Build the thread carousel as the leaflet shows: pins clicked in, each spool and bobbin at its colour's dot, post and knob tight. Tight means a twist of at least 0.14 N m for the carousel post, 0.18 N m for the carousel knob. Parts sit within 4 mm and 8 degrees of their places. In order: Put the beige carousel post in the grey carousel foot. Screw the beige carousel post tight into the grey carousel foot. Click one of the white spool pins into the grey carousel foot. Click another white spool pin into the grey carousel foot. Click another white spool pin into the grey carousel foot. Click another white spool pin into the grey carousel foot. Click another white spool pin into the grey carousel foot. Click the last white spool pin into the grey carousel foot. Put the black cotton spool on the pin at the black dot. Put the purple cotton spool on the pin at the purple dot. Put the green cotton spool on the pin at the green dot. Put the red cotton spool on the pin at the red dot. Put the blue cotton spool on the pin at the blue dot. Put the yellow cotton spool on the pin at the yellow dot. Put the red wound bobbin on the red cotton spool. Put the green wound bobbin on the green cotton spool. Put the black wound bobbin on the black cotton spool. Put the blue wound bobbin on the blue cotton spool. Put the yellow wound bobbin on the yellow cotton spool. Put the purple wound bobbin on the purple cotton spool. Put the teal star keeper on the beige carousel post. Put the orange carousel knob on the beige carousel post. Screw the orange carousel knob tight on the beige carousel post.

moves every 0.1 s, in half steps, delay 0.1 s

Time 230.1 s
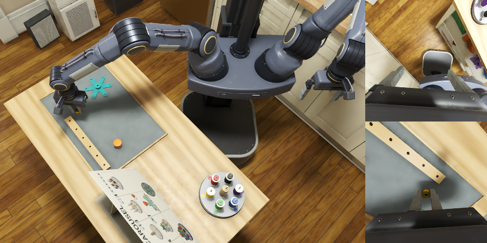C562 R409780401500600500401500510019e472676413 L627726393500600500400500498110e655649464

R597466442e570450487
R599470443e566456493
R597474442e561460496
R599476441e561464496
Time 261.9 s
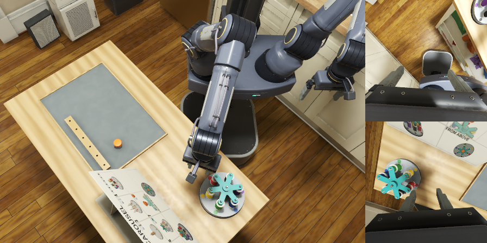C562 R520755338500600500406500535050e539661405 L627726393500600500400500498110e655649464

R403522547
R405524546500502502500e460496499
R403528547500502502500
R407530546500502500500
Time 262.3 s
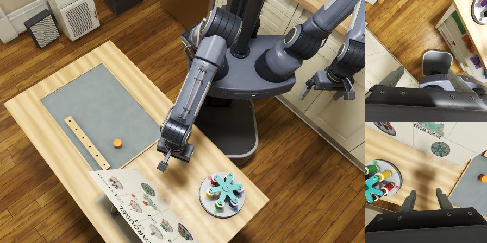C562 R499760347500600500407500537050e529660406 L627726393500600500400500498110e655649464

R405530546500504500500
R405532548
R409534546
R409536546500502500500
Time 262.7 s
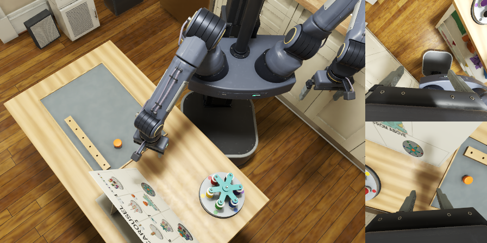C562 R477768358500600500408500538050e517661404 L627726393500600500400500498110e655649464

R407536544500504500500e448522483
R409538544
R411542545500502502500
R418540541
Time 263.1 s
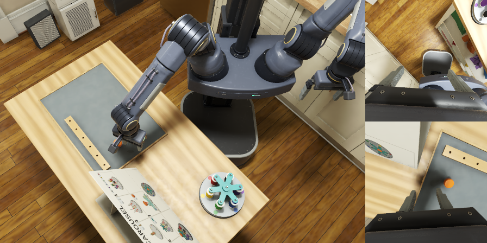C562 R460775366501600500408500540050e505666401 L627726393500600500400500498110e655649464

R433536533500502500500
R456528524500502500500
R482512512
hold
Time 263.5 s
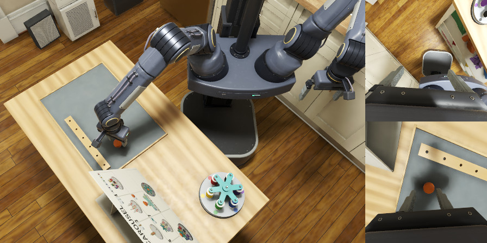C562 R448783372501600500409500541050e497671400 L627726393500600500400500498110e655649464

hold
R500498500
hold
hold
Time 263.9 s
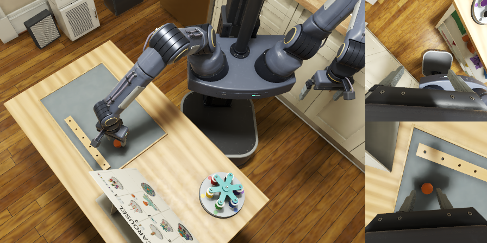C562 R447782371500600500409500541050e497671400 L627726393500600500400500498110e655649464

hold
R502498502
R504498503
hold
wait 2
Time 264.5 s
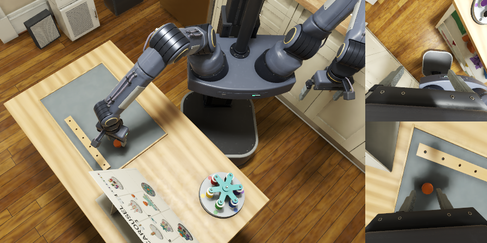C562 R448782371500600500409500541050e498670400 L627726393500600500400500498110e655649464

R499520504
R497540506500498500500
R497548506
R497538504
